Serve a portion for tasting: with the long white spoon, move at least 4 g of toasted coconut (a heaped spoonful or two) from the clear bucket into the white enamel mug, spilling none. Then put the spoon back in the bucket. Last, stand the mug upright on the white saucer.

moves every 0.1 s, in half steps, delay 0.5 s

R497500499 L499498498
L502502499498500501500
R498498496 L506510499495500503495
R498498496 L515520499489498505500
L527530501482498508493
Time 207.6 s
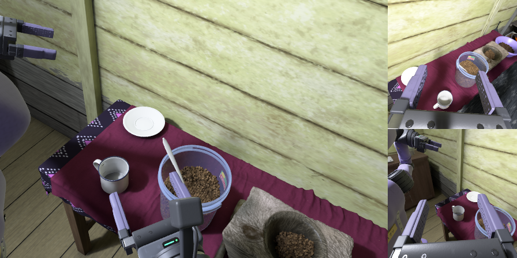C546 R496589309459507591590490542068e492631244 L445593387590529531534496406068e376626389

L537542505475498512500
L543550506471496514495
L546554503469496514500
L546554503469496514496
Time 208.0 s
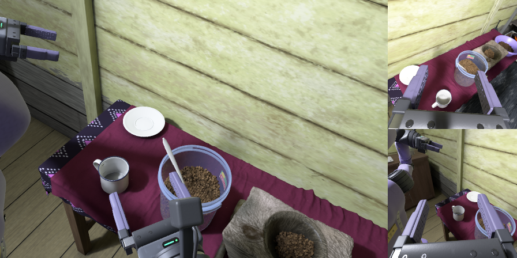C546 R496589309459507591590490542068e492631243 L446594388590531531534494406063e376626389

L546552505469496514500
L546552505468496513495
L546554505467496513500
L546552503467496515495
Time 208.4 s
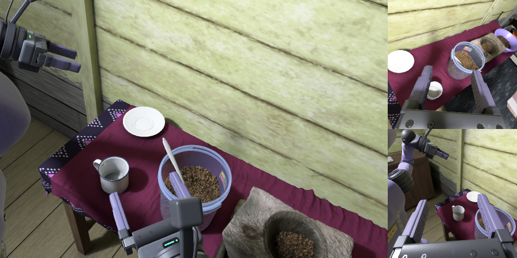C546 R496589309459507591590490542068e492631243 L455604389586545525538479410053e377623390

L546552503469496514500
L546552503469498514495
L546550505469498514500
L548550504469496514496
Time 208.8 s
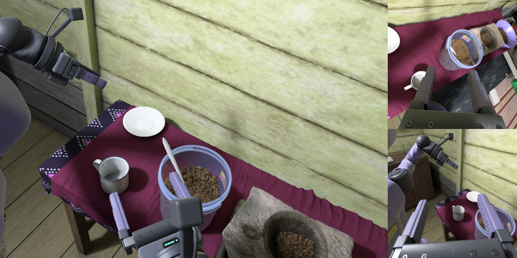C546 R496589309459507591590490542068e492631243 L466617390579559514543462418044e381619393

L547552502469496514500
L547552500470496512500
L544552499477496508500
L542554496484498508497
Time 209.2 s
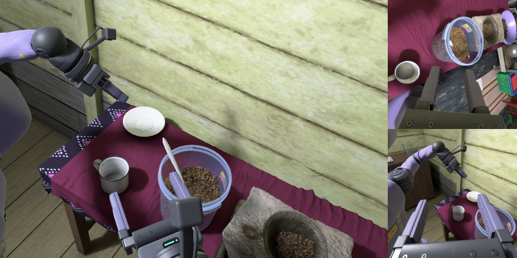C546 R496589309459507591590490542068e492631243 L477629391571570500550449430034e390617398

L538552491489498505500
L534548488
L524536491
L514522493
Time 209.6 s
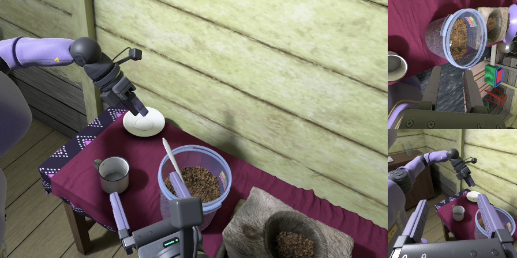C546 R496589309459507591590490542068e492631243 L486639392565575487557441443030e401618401

L507510497
hold
hold
hold
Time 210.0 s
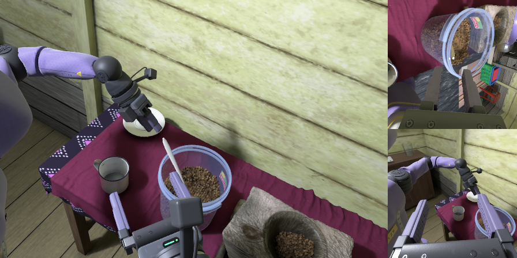C546 R496589309459507591590490542068e492631243 L496652391562576481560438449027e410620403

hold
L498498496
L498496496
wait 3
L500502496
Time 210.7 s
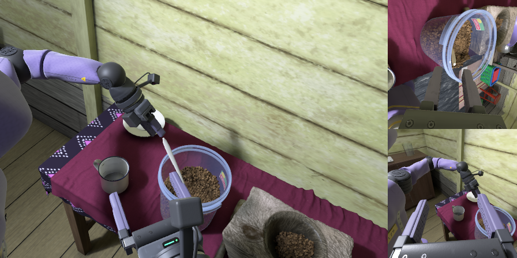C546 R496589309459507591590490542068e492631243 L498655390562576481560438449027e412621403

L506508493
L514518491
L520526491500500500497
L524530489
L524528489499498498500e530504499
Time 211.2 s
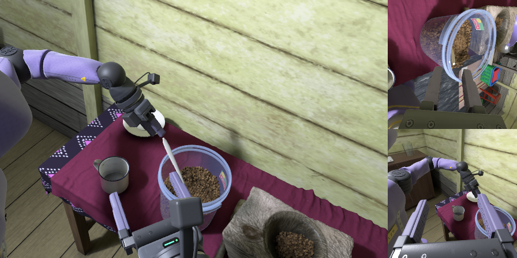C546 R496589309459507591590490542068e492631243 L498654390562576481560438449027e412621403

L518524492e528504498
L514518491502500499476
L508512494
L505504496500500500500
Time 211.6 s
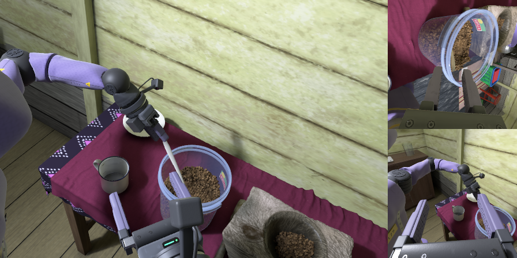C546 R496589309459507591590490542068e492631243 L501658389562576481560438449024e415623403

L501502497
hold
hold
hold
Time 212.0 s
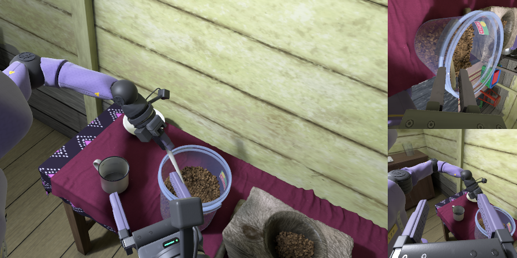C546 R496589309459507591590490542068e492631243 L506664387562576481560438449010e420624403

L497500499500500500500
L497498499498498496500
L496494502495498494500
L495490503494500492500
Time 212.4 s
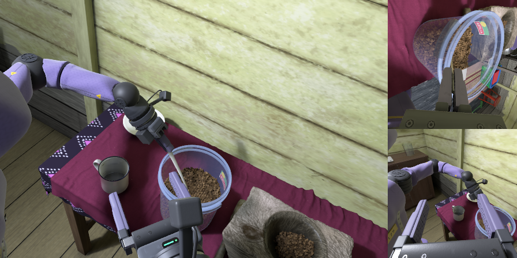C546 R495589309459507591590490542068e492631243 L506665387563575481559438449002e420624402

L495486503492500488500
L497482499491502486500
L501476497496504486500
L505470496500508487500
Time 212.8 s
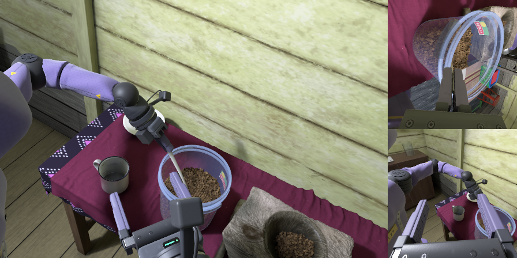C546 R496589309459507591590490542068e492631243 L506665387563575480559437450002e420624403

L507466492506516489500
L509462491511520486500
L508458494513520485500
L505458496512520488500
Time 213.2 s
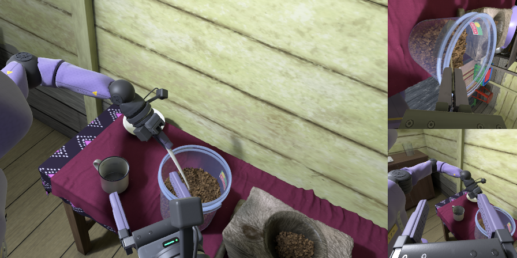C546 R496589309459507591590490542068e492631243 L505663388568570476555431453002e417624403

L502458495508516489500
L497460499503508492500
L491468504496500495500
L486478509489492496500
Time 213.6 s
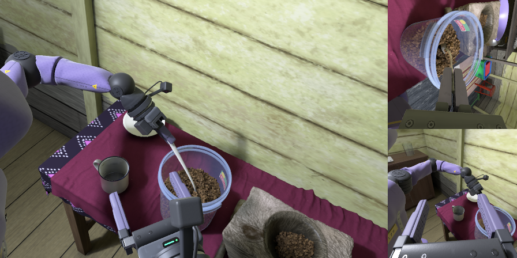C546 R496589309459507591590490542068e492631243 L507656387571565472543429444002e417623403

L481490511481484498500
L475500514475480498500
L475506516473480499500
L476508516472478502500
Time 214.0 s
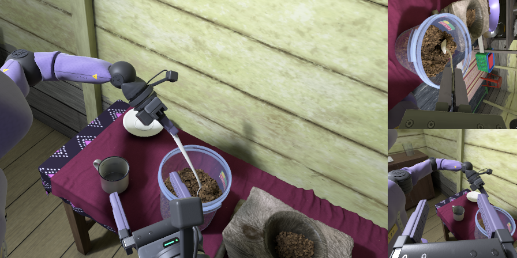C546 R496589309459507591590490542068e492631243 L508647387572561468531430436002e417622403

L475510514470478503500
L475510512470480503500
L477510513470480503500
L479512512470482503500
